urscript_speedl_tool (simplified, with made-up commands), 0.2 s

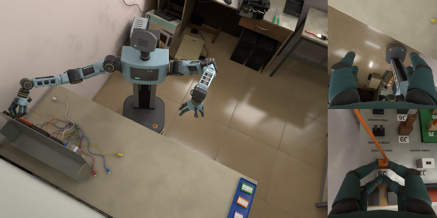R -830 1473 668, -32 51 -80, 93 -2 -38, 10, tips 20 -12 129, 19 15 130, -19 4 130, -19 -4 129. L 274 1268 642, 0 100 0, -100 0 2, 112, tips 19 66 131, 19 -66 131, -19 -66 131, -19 66 131. Base. Camera 1730, 8 89 46, 100 -8 0

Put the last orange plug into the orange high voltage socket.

right: speedl(in_tool([-0.001, -0.002, 0.014, 0.00, 0.00, 0.00]), a=5)
right: rq_move(255)
right: set_thumb([0.000, 0.000, 0.000])
right: set_index([0.000, 0.000, 0.005])
right: set_middle([0.000, 0.000, 0.000])
right: set_ring([0.000, 0.000, 0.000])
left: speedl(in_tool([0.000, 0.000, 0.000, 0.00, 0.00, 0.00]), a=5)
left: rq_move(0)
left: set_thumb([0.000, 0.000, 0.000])
left: set_index([0.000, 0.000, 0.000])
left: set_middle([0.000, 0.000, 0.000])
left: set_ring([0.000, 0.000, 0.000])
set_base([0.000, 0.000, 0.00])
